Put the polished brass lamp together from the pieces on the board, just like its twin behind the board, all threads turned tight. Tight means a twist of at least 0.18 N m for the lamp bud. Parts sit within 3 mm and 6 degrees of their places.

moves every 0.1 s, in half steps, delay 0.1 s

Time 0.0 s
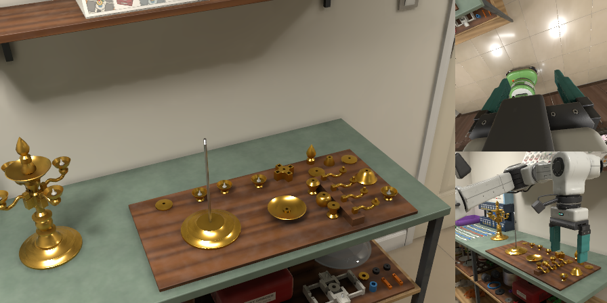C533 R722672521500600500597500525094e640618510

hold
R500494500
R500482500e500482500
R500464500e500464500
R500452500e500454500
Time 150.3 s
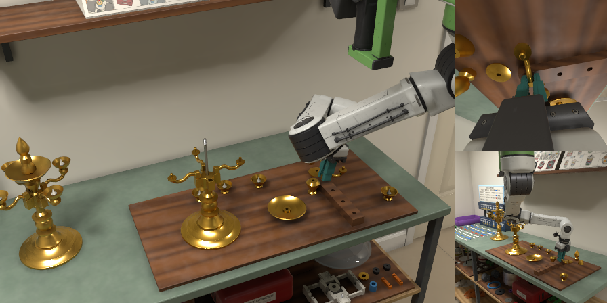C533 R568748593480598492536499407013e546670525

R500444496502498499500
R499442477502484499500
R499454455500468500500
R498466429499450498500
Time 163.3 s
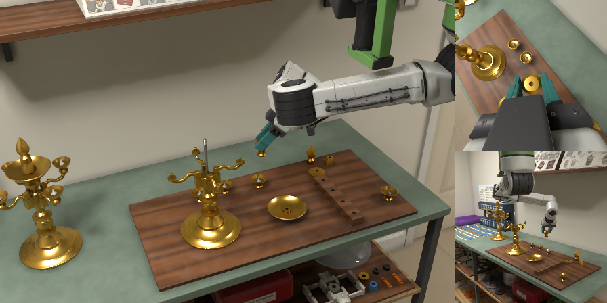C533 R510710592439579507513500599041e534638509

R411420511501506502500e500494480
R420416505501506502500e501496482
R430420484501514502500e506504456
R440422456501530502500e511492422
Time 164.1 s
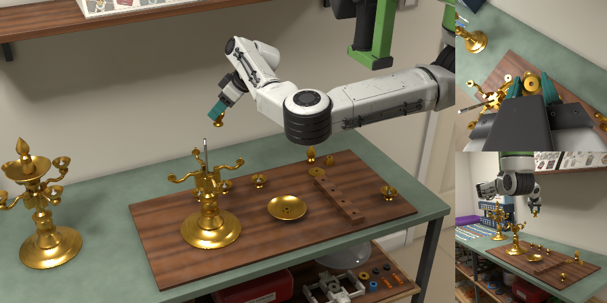C533 R483679578447579530549500587041e540633479

R485454402501560502500
R487456401501560502500
R489462407500556500500
R492468419500550500500
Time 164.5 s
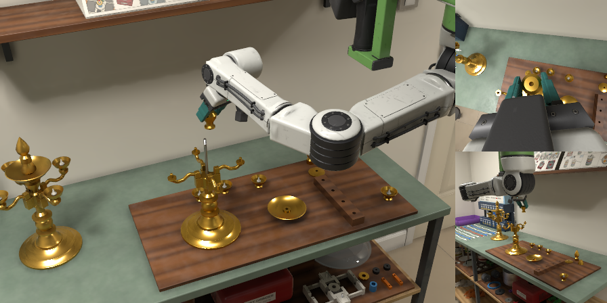C533 R479669558464579550581500559041e550636462

R494476440500538500500
R497488462500524500500
R499498481500512500500
hold
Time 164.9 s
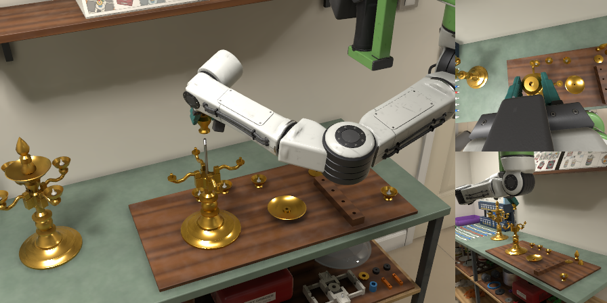C533 R478665546477579557593500537041e552638460

R499500498500502500500
hold
hold
hold
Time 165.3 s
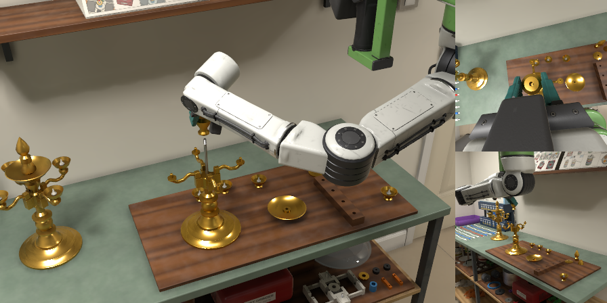C533 R478665546478579557593500536041e552638460

hold
R502498499
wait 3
R500502500
R501508502
R503510501e500500500
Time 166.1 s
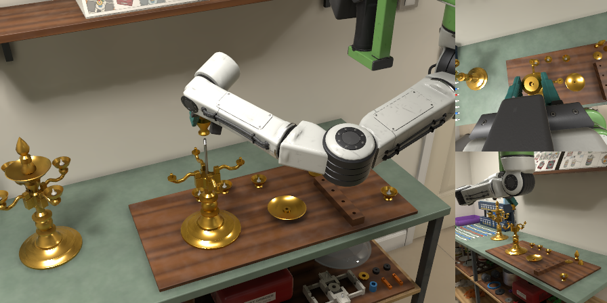C533 R478666546478579557593500536041e552639460

R502510499e503500497
R502508499
R502510499
R502510499
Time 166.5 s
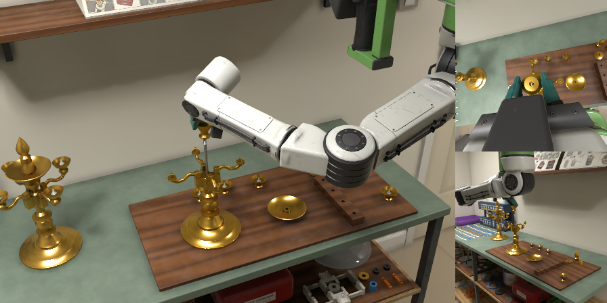C533 R478669546478579557593500536041e552640459

R500510500
R500510500
R500510500
R502510499
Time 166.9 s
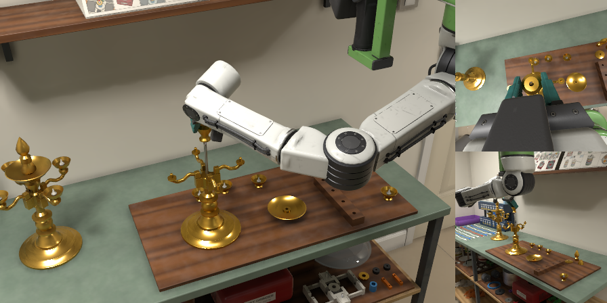C533 R478671546478579557593500536041e553641460

R502510499
R500510500
R500510500
R500510500
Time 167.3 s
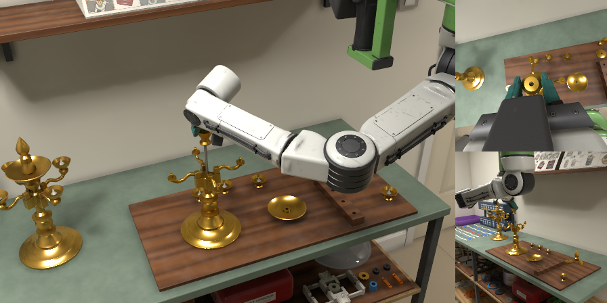C533 R478674546478579557593500536041e553643460

hold
hold
hold
R502524499
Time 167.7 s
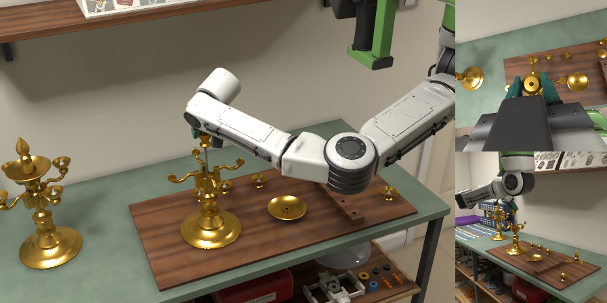C533 R478675546478579557593500536041e553644460

R500550500e507524501
R500574500e510538504
R502584499e511544506
R502580499e512546508
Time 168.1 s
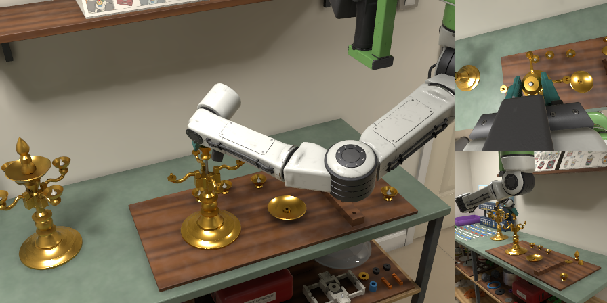C533 R478689546478579557593500536041e555651461

R502560499e508532508
R502536499
R502522499
hold
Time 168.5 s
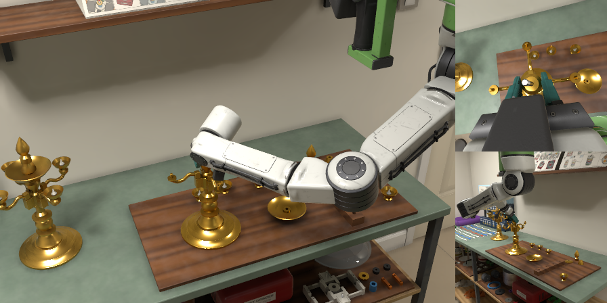C533 R478699546478579557593500536041e556656462

hold
R500498500
hold
hold
hold
R500500500500500500523
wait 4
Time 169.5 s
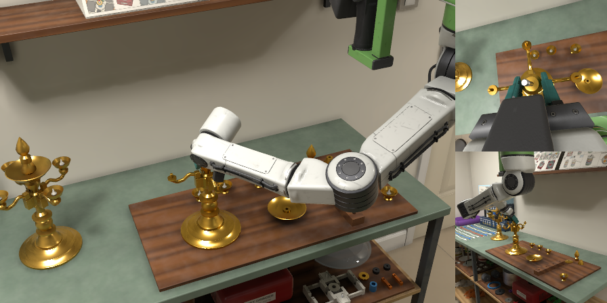C533 R478699546478579557593500536044e556656462

hold
hold
hold
R502498499
R508496484
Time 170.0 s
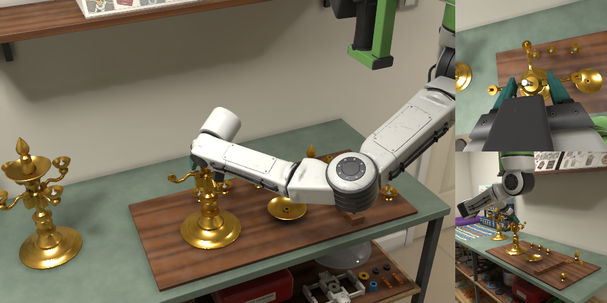C533 R478699546478579557593500536064e556656462

R515492463
R520488448
R524486442
R531484461e533498465
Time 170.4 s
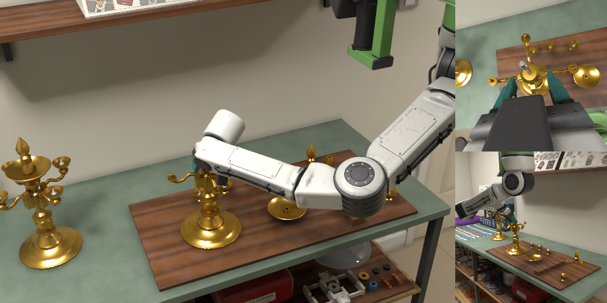C533 R481697538478579557593500536064e562657455

R543480493500502500500e523492473
R559474532500506500500e512488482
R575470560500508500500e504488490
R588476580499508498500e496492500
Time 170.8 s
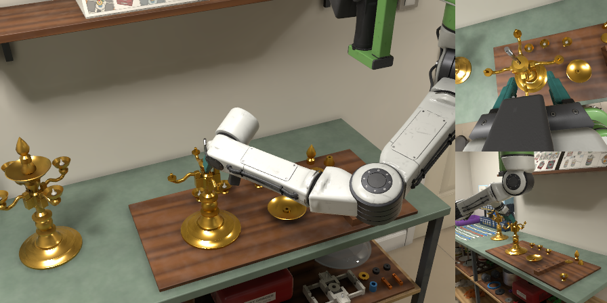C533 R492692539479579558594501534064e566655451

R591488588501508497500e492498506
R592508589502510499500e490508513
R591528588500510500500
R587546583500508500500
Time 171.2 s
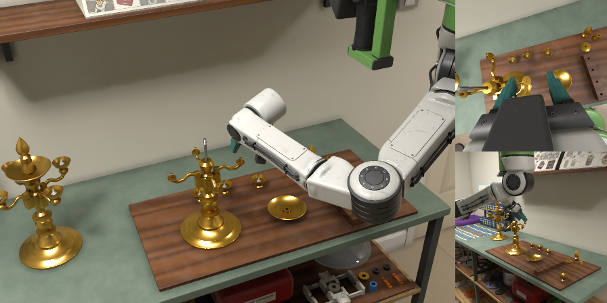C533 R511692557483579559596500528064e564656453

R585560579500508500500
R582566576500508500500e492542538
R579570575500508500500e492542542
R578572573499508498500
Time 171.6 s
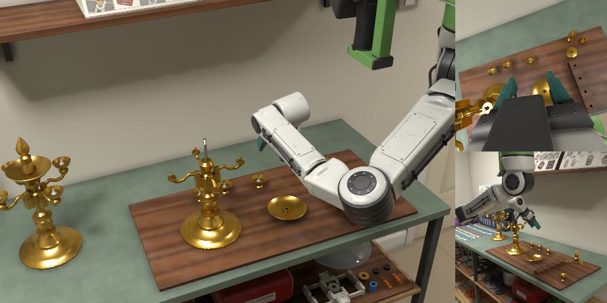C533 R528704574486579560597500523064e562665462

R578572573499508498500
R578572573500508500500
R578572573500506500500
R578572573500506500500
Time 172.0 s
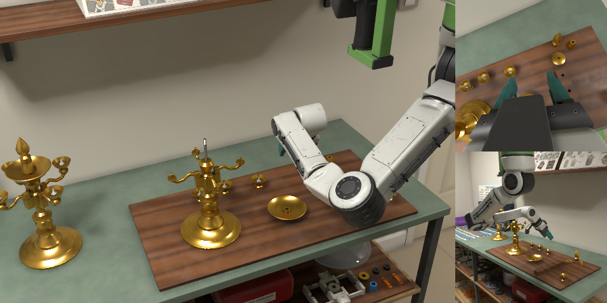C533 R545720590490579561599500517064e562677474

R578570572500506500500
R569562562500506500500
R557552552500506500500
R537536537
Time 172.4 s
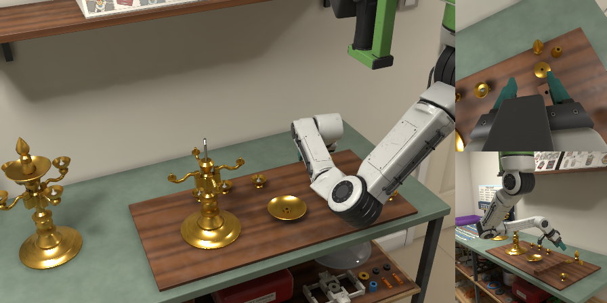C533 R561734604493579561599500513064e565688486

R522518521500502500500
R509506507
R503502501
hold
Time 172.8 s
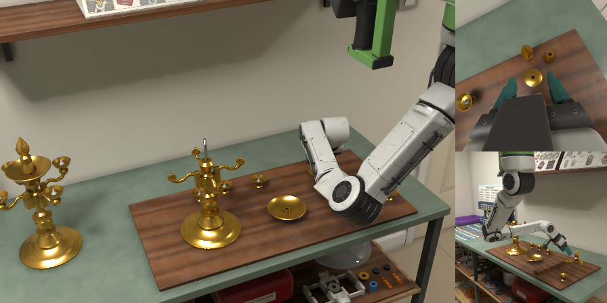C533 R565738608493579561599500511064e566690489

hold
hold
R498520512
R499542524
R500558526
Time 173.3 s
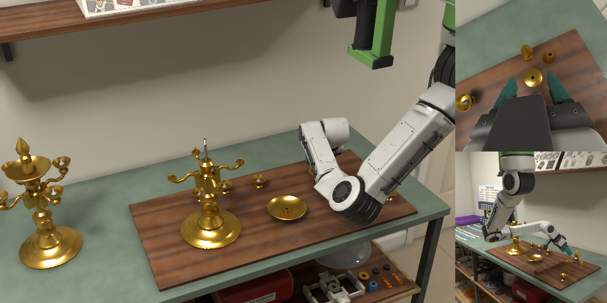C533 R565741610494579561599500511064e567691492

R498562520
R498550512
R500532504
R500514500
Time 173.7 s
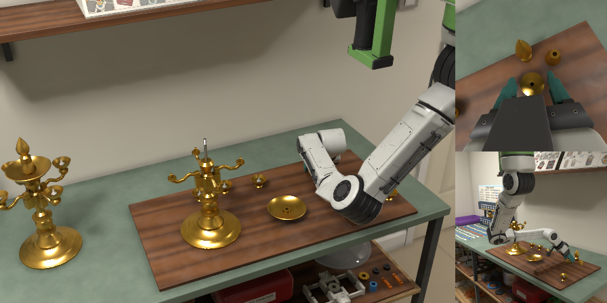C533 R564753613494579561599500511064e569694495

hold
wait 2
R500500500500500500460
R500500500500500500460
R500498500500500500460
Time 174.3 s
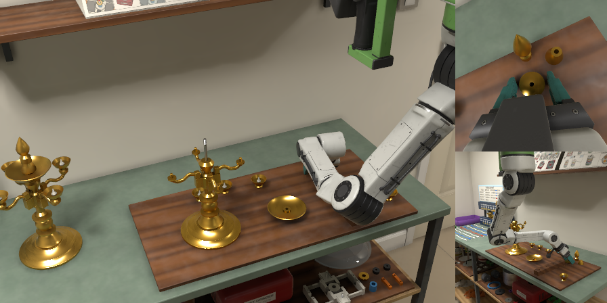C533 R564754613493579561599500511064e569694496

hold
R500500500500500500460
R500500500500500500490
R500492500500500500490
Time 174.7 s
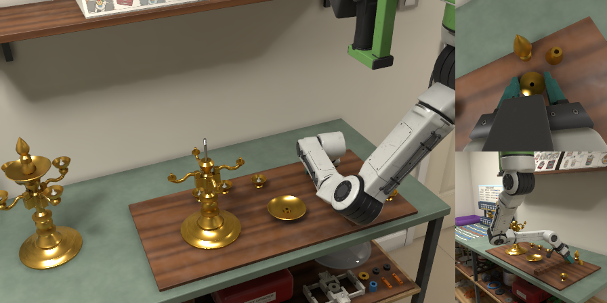C533 R564754613493579561599500511053e569694496

R500480500500500500490
R492460492
R476442480500498500500
R457428466500494500500
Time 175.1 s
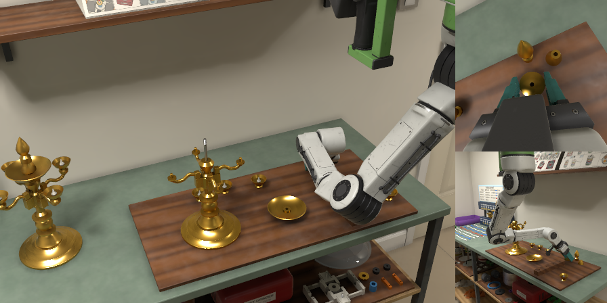C533 R562746612493579561599500512053e567691493

R441422453500492500500
R431418444500492500500
R428418441500494500500
R426420442500494500500
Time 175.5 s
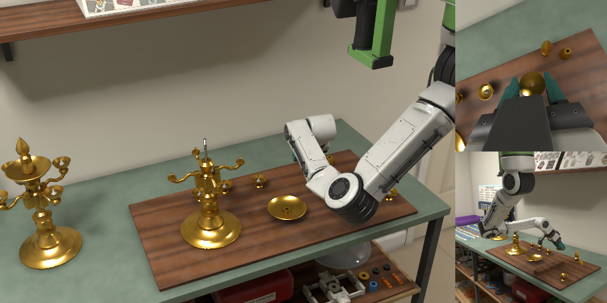C533 R548729600490579560598500517053e562682482

R424420443500494500500
R425420445500494500500
R422422444500494500500
R420422445501494502500
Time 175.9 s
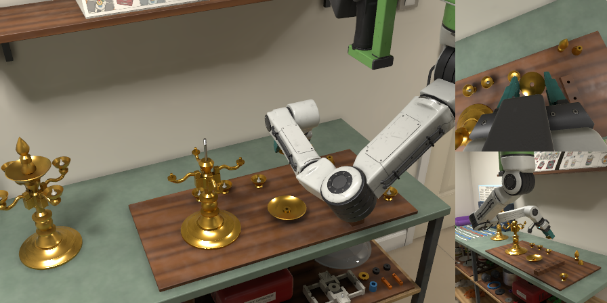C533 R532713588487579560598500522053e558671473

R421422446501494502500
R423422446500494500500
R420424445
R420424445500496500500e488450477
